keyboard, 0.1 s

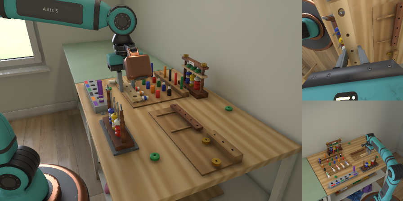R -87 308 714, 0 100 1, 92 -1 39, 31. Base. Camera 1258, -1 45 89, 100 1 0

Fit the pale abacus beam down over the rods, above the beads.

> a9 f3 s3 x31
